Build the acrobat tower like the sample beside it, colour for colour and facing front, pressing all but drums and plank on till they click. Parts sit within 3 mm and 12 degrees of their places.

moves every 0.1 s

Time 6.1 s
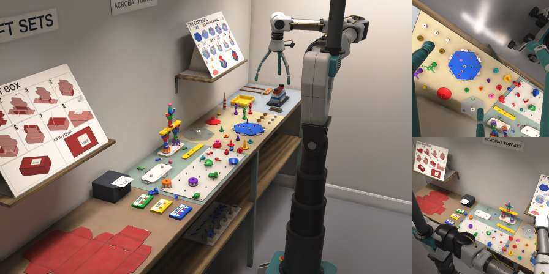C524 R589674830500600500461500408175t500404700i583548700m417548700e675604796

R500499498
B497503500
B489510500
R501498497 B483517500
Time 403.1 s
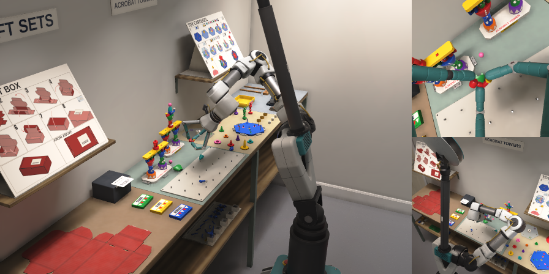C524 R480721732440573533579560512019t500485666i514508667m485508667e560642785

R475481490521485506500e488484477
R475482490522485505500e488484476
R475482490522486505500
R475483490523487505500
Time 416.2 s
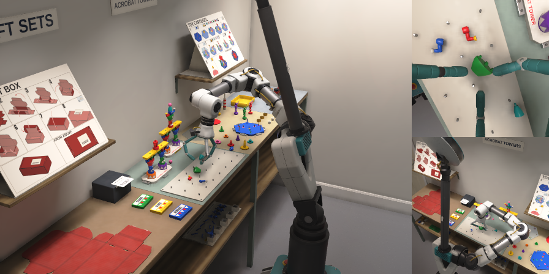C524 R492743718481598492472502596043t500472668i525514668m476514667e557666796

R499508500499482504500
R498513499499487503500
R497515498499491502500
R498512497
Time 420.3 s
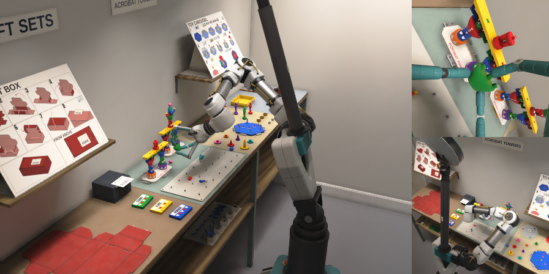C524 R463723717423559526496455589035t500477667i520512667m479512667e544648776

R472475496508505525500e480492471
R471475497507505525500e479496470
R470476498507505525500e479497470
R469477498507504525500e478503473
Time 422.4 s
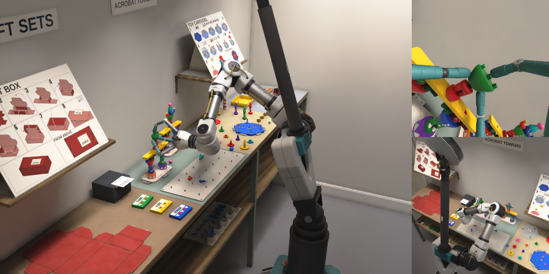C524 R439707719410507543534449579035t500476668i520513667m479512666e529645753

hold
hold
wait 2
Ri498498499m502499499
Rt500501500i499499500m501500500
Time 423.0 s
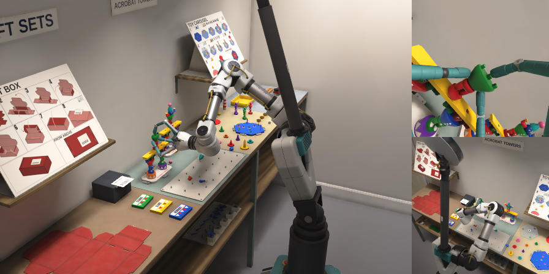C524 R440708719410507544534449579035t500476668i520512667m479512666e529644751

Rt500499500i500501500m499500500
Rt500498500i501501500m499501500
Rt500498500i502501500m498501500
Rt500497500i503501500m498501500
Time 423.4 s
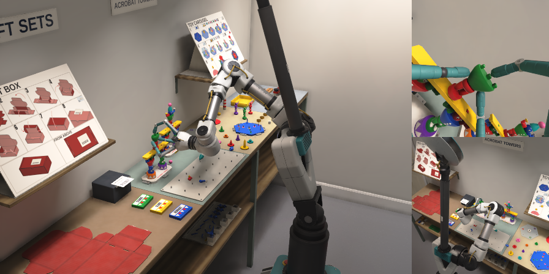C524 R440708719410507544534449579038t500474668i522513668m478513666e529644751

Rt500497500i503501500m498501500
hold
R501499498m499500501
R505499497
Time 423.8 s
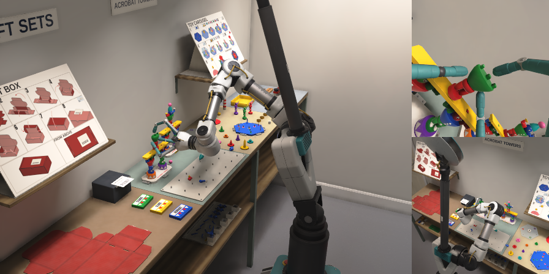C524 R440708719410507544534449579044t500471668i524515668m475514667e529644751

R509498495
R514498492
R516497491
R519499490498500498500
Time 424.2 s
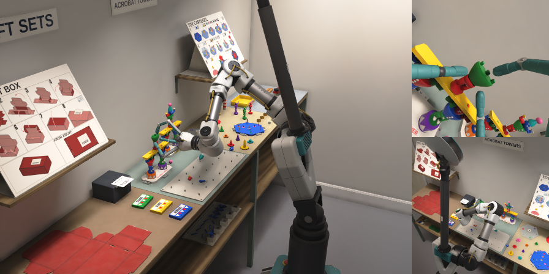C524 R443708717410507543534449579044t500471668i524515668m475514667e529644750

R520501490496500496500
R522503490492501493500
R522506490488501490500t500503499i497498499m502499500
R522509490485502488500t500506499i495497499m504498500
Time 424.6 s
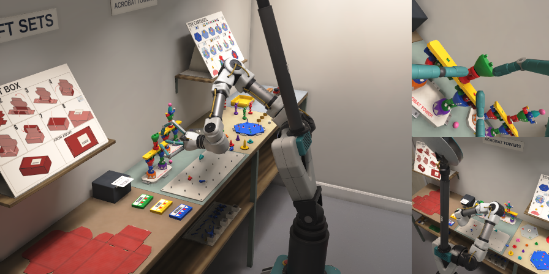C524 R450710714411518543531454583040t500473667i523513667m476513667e530643752

R522511491482503486500t500505500i496497500m504498500
R522512491481504484500t500504500i497498500m504498500
R520513491481504484500t500502499i498499499m502499499
R519513492481504483500t500504498i495497498m505497498
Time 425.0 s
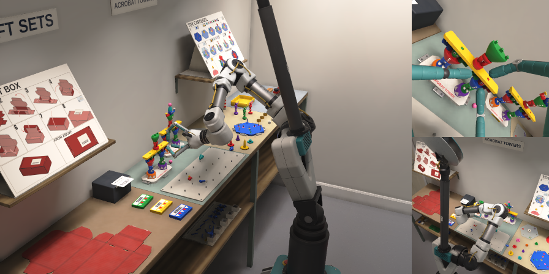C524 R456716712418539541528466590030t500479667i518511667m481511666e532645759

R518514492481505483500t500501500i499500500m501500500
R517513493481506483500t500502499i497498499m503498499
R517514493481506483500t500498501i502501501m499501501
R516514494482507483500i502501501m499501501
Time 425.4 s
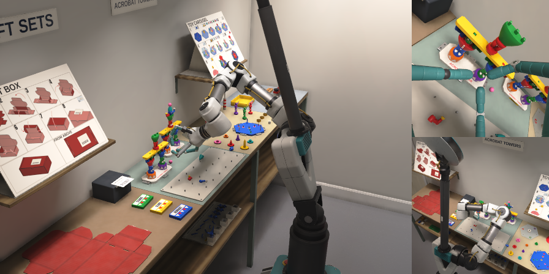C524 R462722710429561535529479594027t500479666i517510666m483510666e534649766

R516515494482507483500e503518520
R515514494483508482500t500500501m499500501e501519517
R515515494483508482500e501520517
R514515494483509482500e499522514
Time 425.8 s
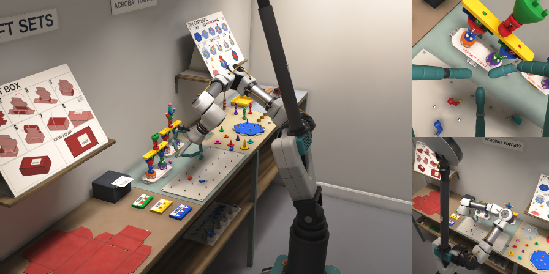C524 R468728708444578528534491594029t500479668i518511667m482511668e534655771

R514516494484509482500
R513516495485510481500
R514517495485510481500
R514519495486510481500
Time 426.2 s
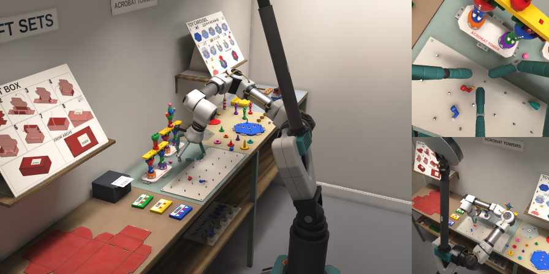C524 R473734706463591518542499591029t500479668i518511667m481510668e533661774

R514520495486511481500
R513521495487511480500
R513522495488511480500
R512523496489510481500
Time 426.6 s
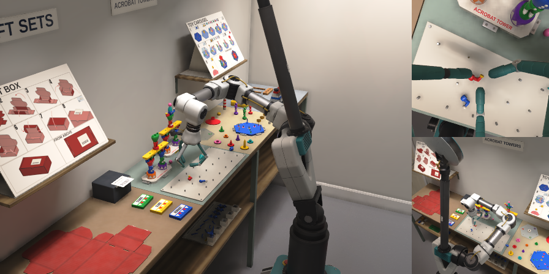C524 R479741704485598508553501585029t500479668i518511667m481510668e532669776

R511524496491509484500
R509523497493507487500
R507521497495505490500
R504515498
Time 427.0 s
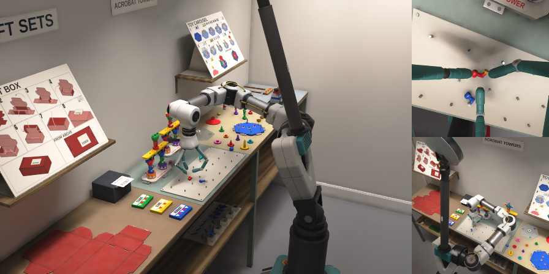C524 R482748703499600501559500581029t500479668i518511667m481510668e530677777

R503508498499502497500
hold
hold
hold
hold
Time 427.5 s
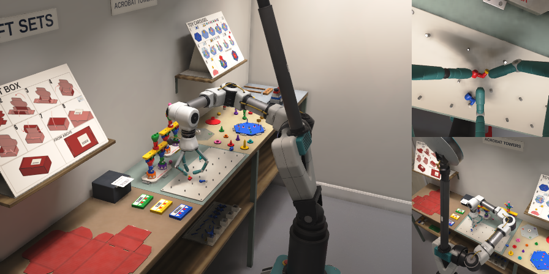C524 R483750703501600501560499580029t500479668i518511667m481510668e530678777

R500508499500500501500
R500516499
R500522499
R500521499e500510503
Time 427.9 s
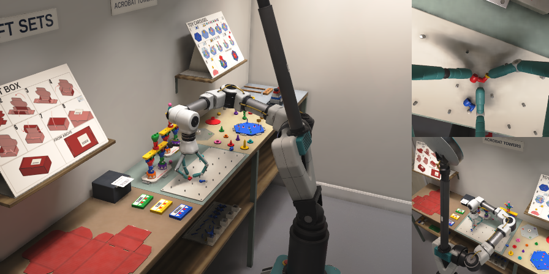C524 R482755703500600500560500580029t500479668i518511667m481510668e530680778

R501514499
hold
R501503499
Rt500503500i498499500m503499500
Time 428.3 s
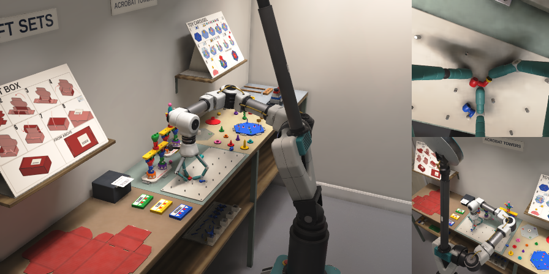C524 R482757703500600500560500580029t500479667i518511667m482510668e530681778

R501501499500500500500t500505500i496498500m504498500
Rm504498500
Rt500504501i496498500m504497500
Rt500500501i499499499m501499499
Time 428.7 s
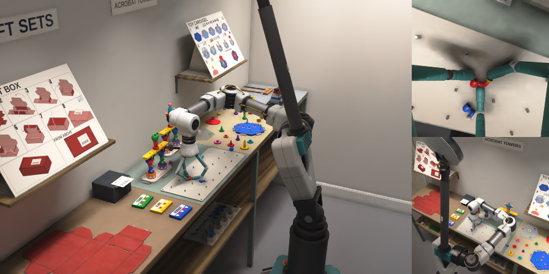C524 R482757703499600500560500580021t500485667i515509668m485509668e530681778

Rt500502499i496498498m504498498
Rt500502498i495498497m505497497
Rt500503499i495497498
hold
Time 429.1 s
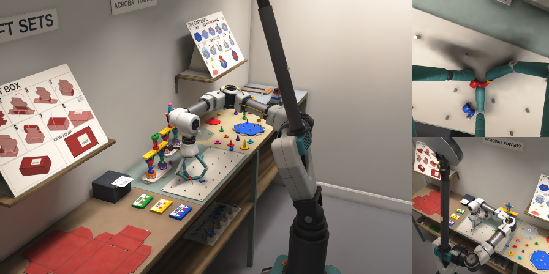C524 R483757703500600500560500580019t500485666i514508667m485508667e530682778

Ri496498498
hold
hold
R500496499
R500492500
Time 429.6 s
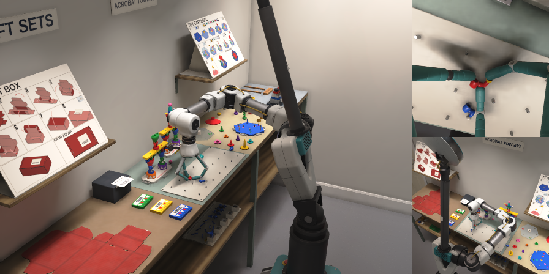C524 R483757703500600500560500580019t500485666i514507667m485508667e530682778

R499484500502500502500
R497477501503500505500i496500499
R494471502506500509500
R491467504508501513500
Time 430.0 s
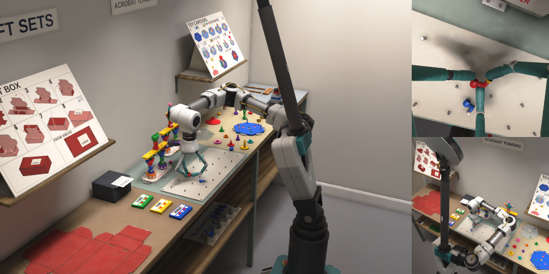C524 R481752704496600503560500580019t500485667i514508667m485508667e530678778

R487463506510501517500
R485461507512501520500
R484461508513500521500
R484463508513500522500
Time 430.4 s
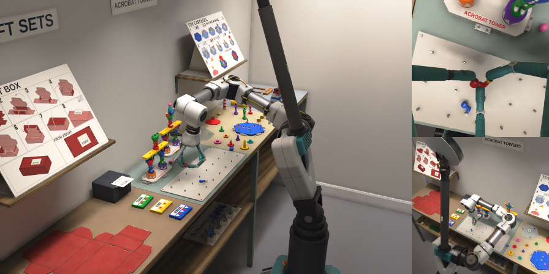C524 R476741707477596514560503580019t500485667i514508667m485508667e532668776

R483464509514500522500
R483466509514501523500e507468489
R482467509514501523500e507470490
R482468508513501523500e507471488
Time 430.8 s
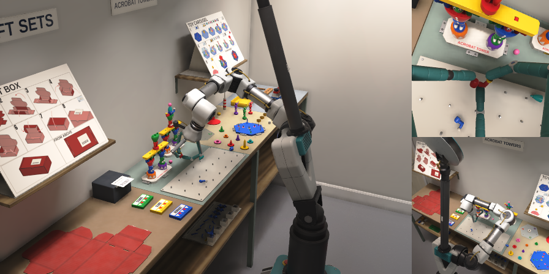C524 R469730711456586527560505580019t500485667i514508667m485508667e534658773

R482468509513500523500e507474489
R482469509513500523500e506477489
R481469509514500523500
R480470510514500523500
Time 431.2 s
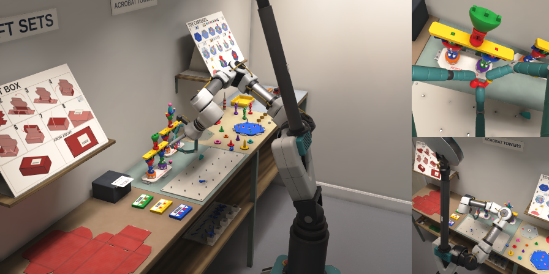C524 R462719715437568538558509581019t500485667i514508667m485508667e536650769

R479470510514500523500
R479470511513500523500
R478471512513501523500
R476472512513501522500
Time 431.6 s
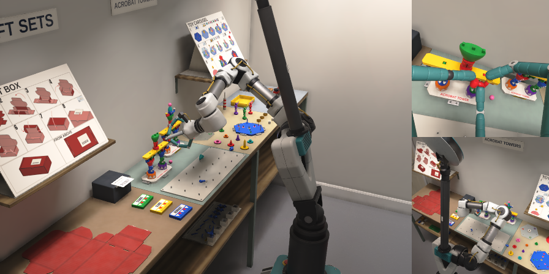C524 R454709719424546546556511582019t500485667i514508667m485508667e536645764

R476475513512500521500
R476478512511500518500
R477483512509500515500
R480488511506500511500
